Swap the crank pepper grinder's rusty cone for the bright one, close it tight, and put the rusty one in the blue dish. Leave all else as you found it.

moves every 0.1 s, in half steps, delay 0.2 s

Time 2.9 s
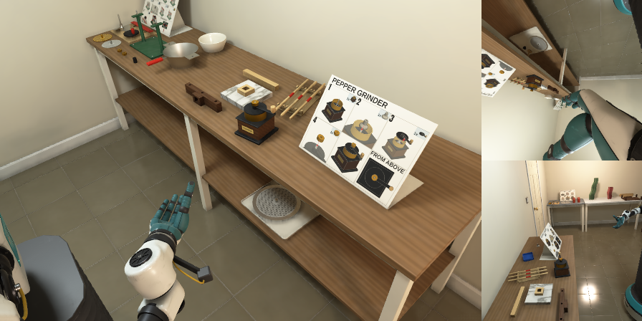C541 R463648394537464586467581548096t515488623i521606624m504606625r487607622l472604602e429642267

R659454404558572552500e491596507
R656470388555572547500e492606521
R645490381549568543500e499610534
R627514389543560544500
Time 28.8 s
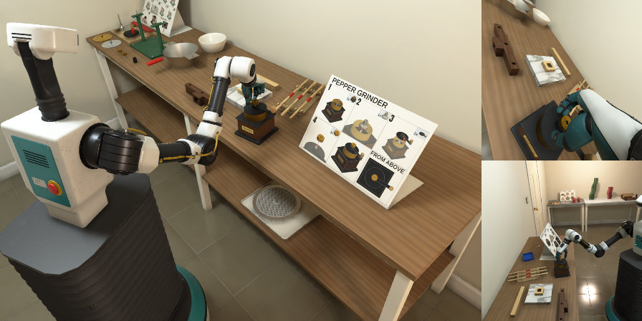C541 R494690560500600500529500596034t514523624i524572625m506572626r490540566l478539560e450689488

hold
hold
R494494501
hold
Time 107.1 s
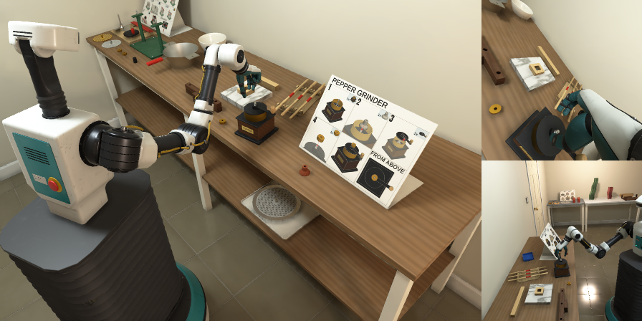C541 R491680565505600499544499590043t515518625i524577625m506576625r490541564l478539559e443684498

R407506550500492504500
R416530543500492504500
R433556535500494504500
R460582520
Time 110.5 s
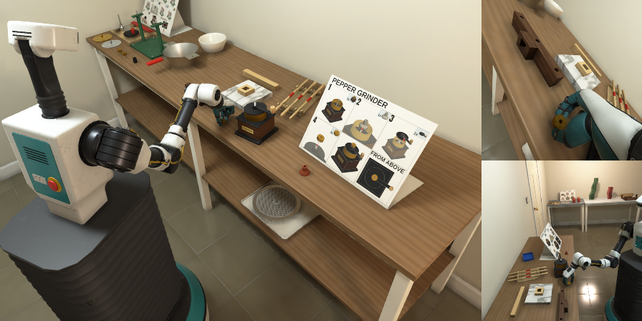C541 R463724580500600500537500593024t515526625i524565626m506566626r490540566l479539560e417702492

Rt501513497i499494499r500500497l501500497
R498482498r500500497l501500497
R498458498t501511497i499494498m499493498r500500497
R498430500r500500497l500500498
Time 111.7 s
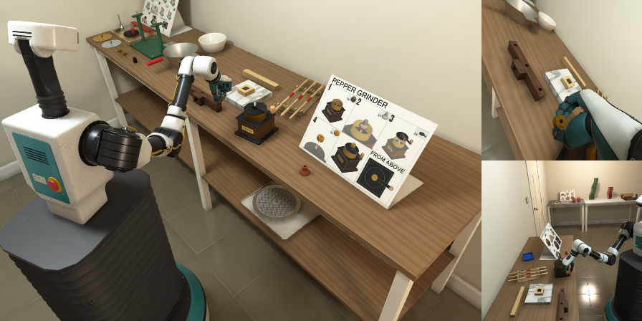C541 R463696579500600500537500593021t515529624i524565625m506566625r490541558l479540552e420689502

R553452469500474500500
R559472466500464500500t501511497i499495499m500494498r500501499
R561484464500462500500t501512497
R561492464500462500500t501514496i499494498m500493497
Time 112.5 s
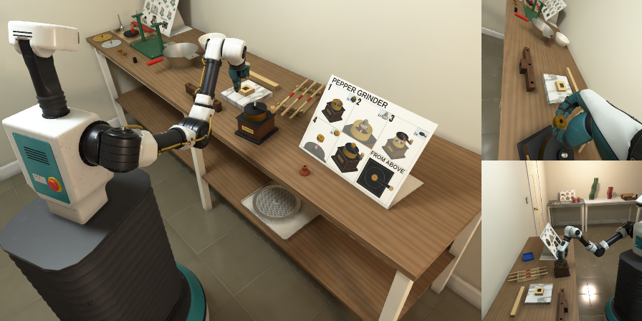C541 R484678568501600499500501600021t515529624i524565625m506566625r490543556l478542551e448680498

R557496466502466500500
R540496474502474500500
R517500486
R502502498500496500500t501514496i499494498m500493497
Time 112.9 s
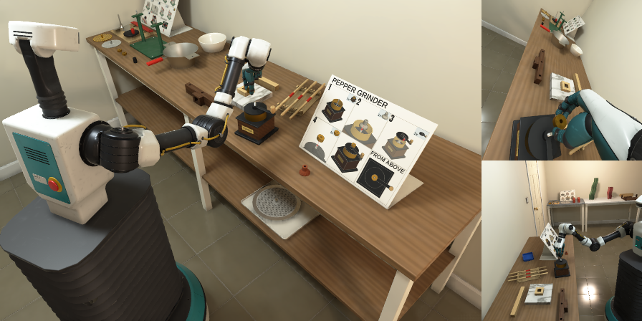C541 R497678561500600500473500596021t515529624i524565625m506566625r490543556l478542551e461673491

Rt501511497i499495498m500494498
R496498498
hold
R498498498
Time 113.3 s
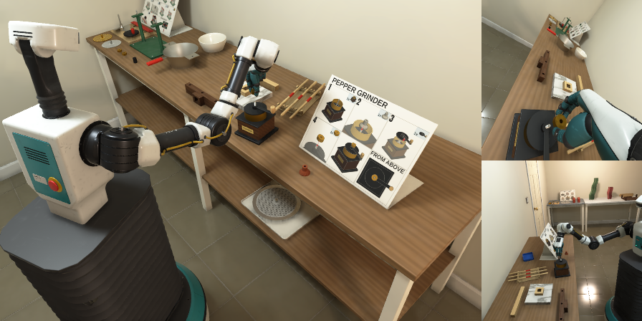C541 R500679560500600500467500595021t515529624i524565625m507566625r490543556l478542551e463672490

hold
hold
R496496498
hold
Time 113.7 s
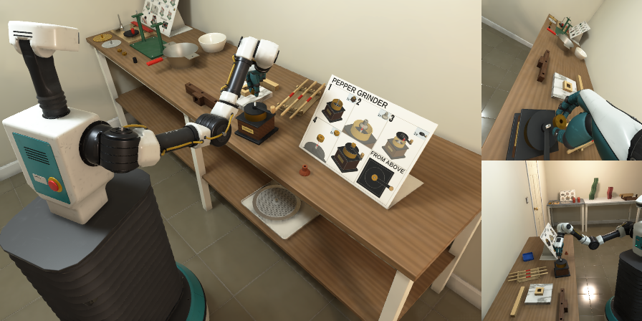C541 R500679560500600500468500595021t515528624i524565625m507566625r490543556l478542551e463672490

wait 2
R498510498500500498500
R496524498502500498500
R494532499502500496500
R496528496
R496520498502500498500
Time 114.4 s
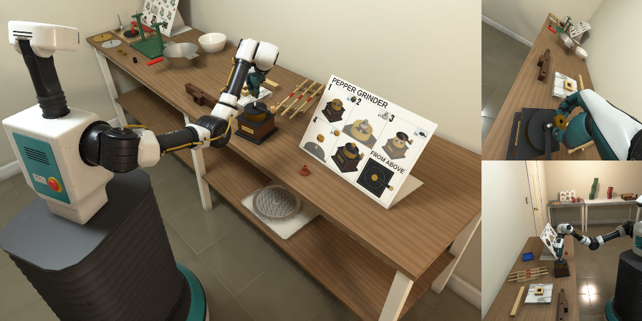C541 R500682560501600500468500595021t515528624i524565625m507566625r490543556l478542551e463674489

R498512498t501512497m499493498
R498506498t502514496m499492497
R496504498t502516496i499493499
R496504498t502517495i499493498
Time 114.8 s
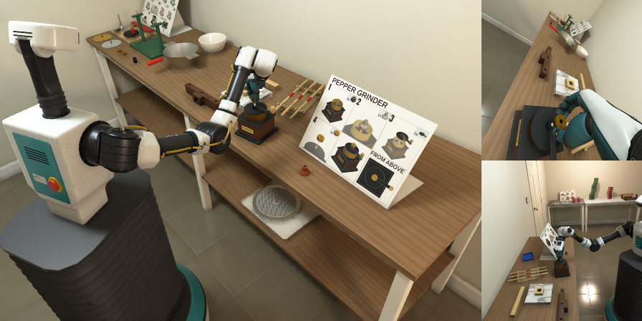C541 R500687560502600502468499595021t515529624i524565625m506566625r490543556l478542551e462678487

R496504498m500492497
Rm500491497
hold
hold
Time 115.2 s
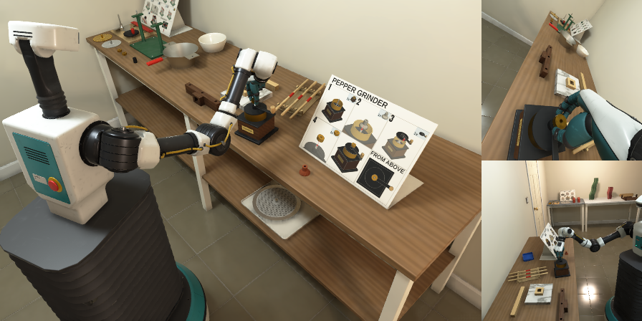C541 R500688560502600502468499595021t515529624i524565625m506566625r490543556l478542551e462679487

R498500500
R498504500
R498506498
R498504498
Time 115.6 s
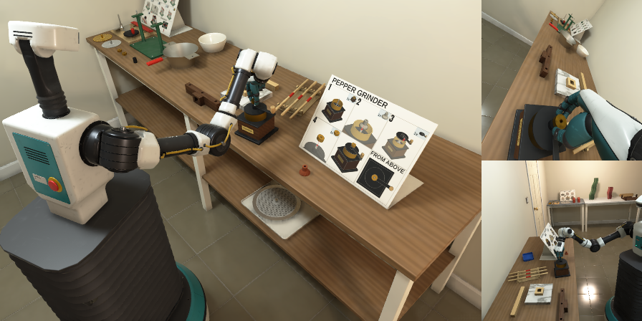C541 R500689560502600502468499595021t515529624i524565625m506566625r490543556l478542551e462680487

hold
Rt500516495
hold
hold
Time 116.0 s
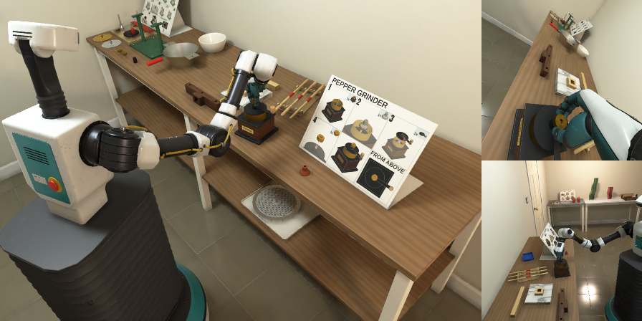C541 R500690560502600502468499595021t516529624i524565625m506565625r490543556l478542551e462680486

R498500500498516502500
R498500500496534504500
R498500500496562504500
R498498500498582502500
R498498500500596500500
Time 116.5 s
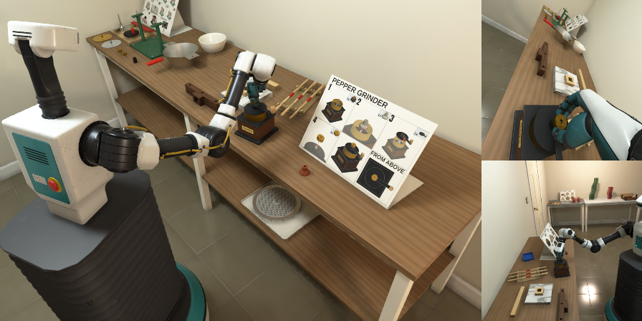C541 R500690560501600501478500598021t515529624i524564625m506565625r490543556l478542551e461682486

R500498500500592498500
R500496498500560498500
R500496498500524498500
hold
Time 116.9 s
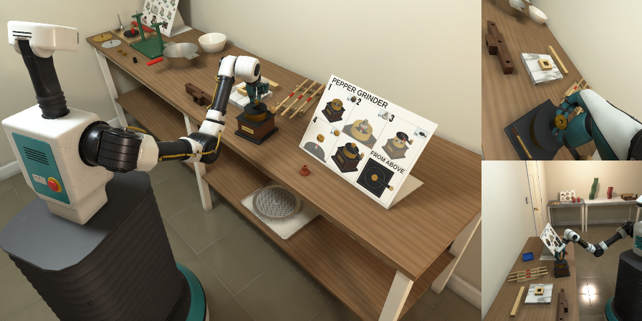C541 R500690560500600500538500593021t515528624i524564625m506565625r490543556l478542551e452689489

hold
R500498498500498500500t501513497i499496499m500494498
R500498498500496500500t500504499i500498500m500498499
R500498498500492500500t500499500i500501500m500501500
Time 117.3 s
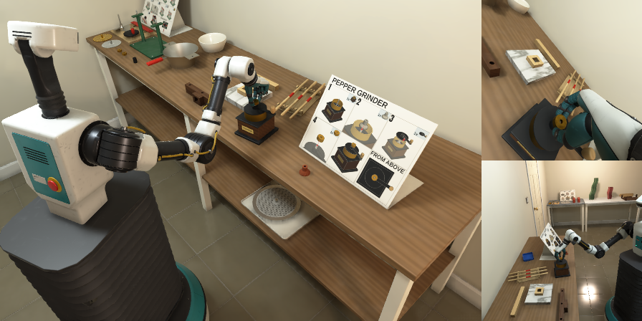C541 R500690560500600500547500588021t515528624i524564625m506565625r490543556l478542551e450690490

R500496498498484500500t500497500i500503500m500503500
R500496498498456500500t499496500i500505500m500505500
R494494499500432500500
R470494501502448500500t500498500i500501500r500500501l500500501
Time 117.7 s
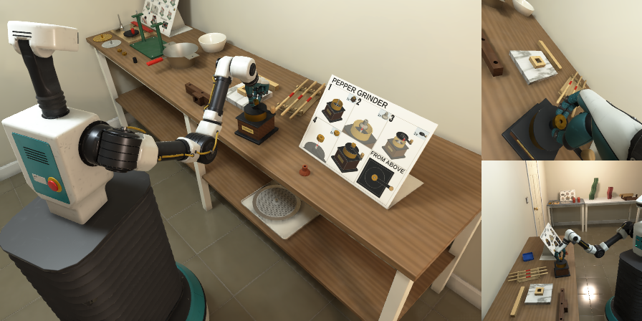C541 R500690560500600500541500591025t515526624i524566625m506567625r490543556l478542551e451689489

R452494501502476500500i500501500r500500503l500500503
R473496487r500497505l500499503
R519496470i500501500r500498506l501498505
R558496478i500501500r500499503l500499503
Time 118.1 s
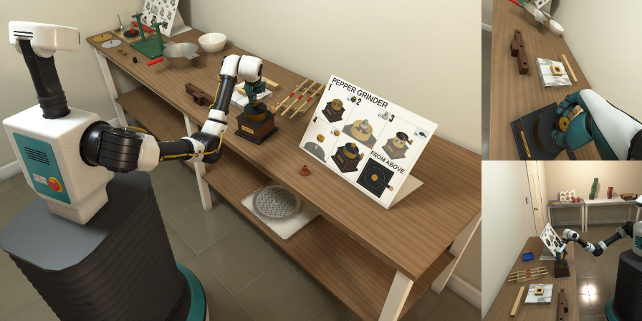C541 R496690560500600500510500600032t515523624i524569625m506571625r490542557l478542552e454688487

R572498499r500500502l500500502
R542498522m499493499r500500502l500500502
R500498536i498495500m500498500
R451496533i499499500m500500501r500500502
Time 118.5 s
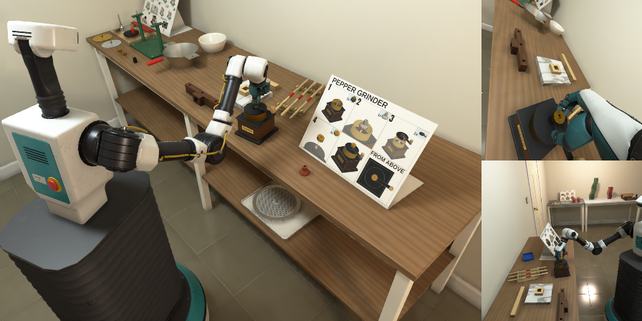C541 R501690558500600500509500600036t515523624i525575626m507574626r490540562l478540556e460686485

R429494513m500501500r500500502l501500501
R438496484
R470496465t505506500
R522498460t502502500l500499501
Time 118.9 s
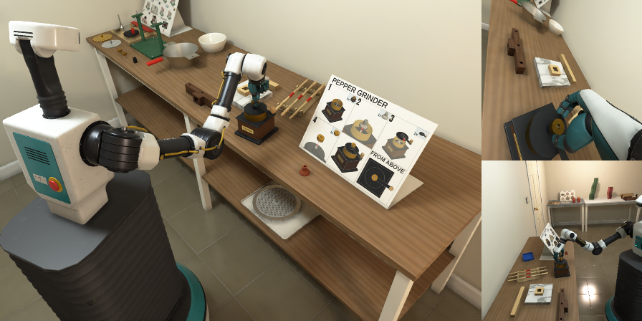C541 R498690562500600500509500600038t511518625i523571625m506571626r490540565l478540558e455686489

R557498472t501500500
R566498497t500499500
R548498521i500498500m499494499
R501496534i499495500
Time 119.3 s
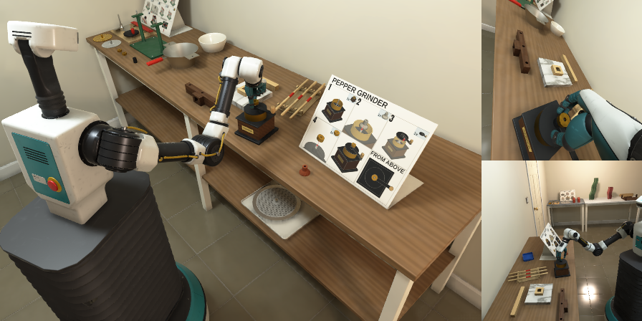C541 R497690558500600501509499600035t516523625i523571625m507577626r490540566l479539559e458688484

R455496535
R431496513
R433496489t502502500m500501500
R469496467t504506499
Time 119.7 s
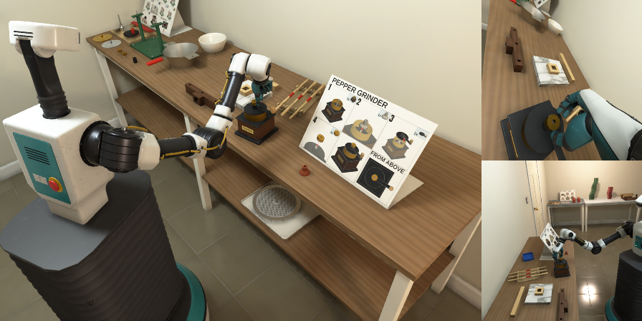C541 R502690562500600500510500600035t513520625i523571626m506571625r490540566l478539560e457684488

R516498458t501503500
R557498472t500501500
R570498495m500496499
R548496519m500493499
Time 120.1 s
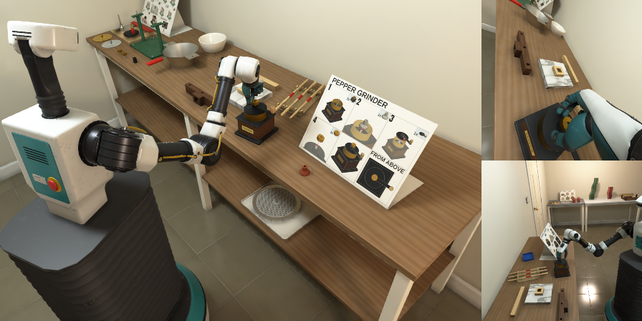C541 R496690558500600500509500600035t515523624i523571626m506575626r490540566l478539560e455690485

R508496535i499495499
R457496534
R429496517i501500500m500501500
R435496489i500501500
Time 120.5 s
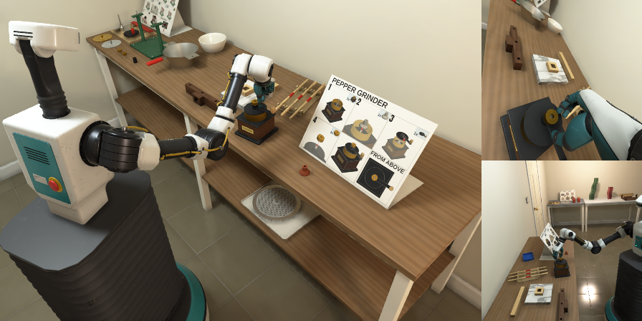C541 R505691561500600500509500600033t515523624i523571626m506571625r490540566l478539560e459683487

R463496468t506505500i500501500
R514498458
R553498469t501501500
R568498495
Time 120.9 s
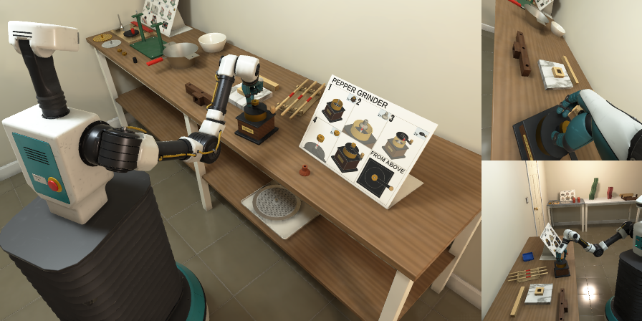C541 R494690560501600500509500600034t515522625i524571625m507571625r490540566l478539560e454689487

R554498519t499500500m499493499
R509496533i499495500
R461494536i500498500m500499500
R432496519
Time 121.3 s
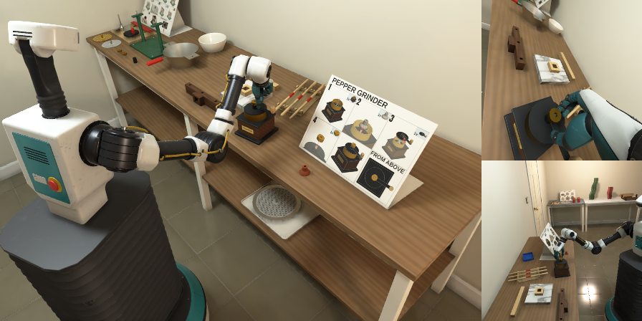C541 R505691559500600500509500600034t515523625i524573626m507572625r490540566l478539560e460684485

R431496491
R461496470t506506500
R508498459
R551498469t501501500
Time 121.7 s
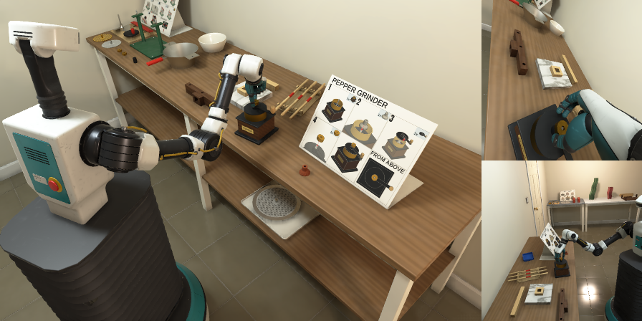C541 R496690562500600500509500600035t513520625i524571626m506571625r490540566l478539560e454687488

R569498489
R554498515
R518496534
R465494536
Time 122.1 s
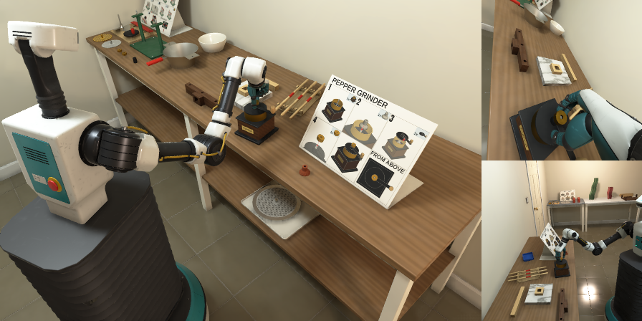C541 R500691557500600500509500600036t515523625i525574626m507576626r490540566l478539560e459687484

R432494523
R433498493t501500500
R455498470
R506498459t502503499
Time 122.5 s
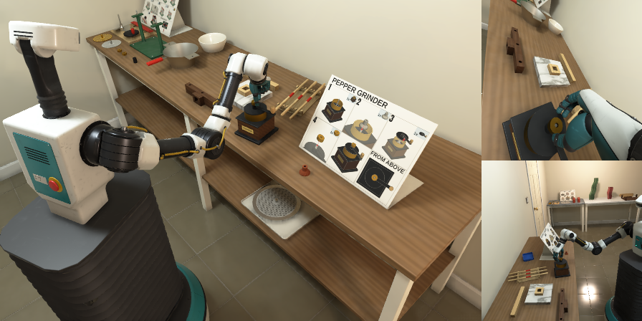C541 R502691562500600500510500600036t511520625i524571626m507571625r490540566l478539560e456685489

R547496465
R565496489
R559498510
R514498515
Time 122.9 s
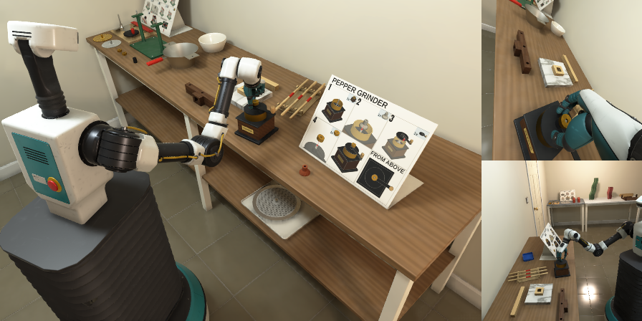C541 R498691557500600500509500600036t515523624i524571626m507577627r490540566l478539560e457689484

R465496512
R456496506
hold
hold
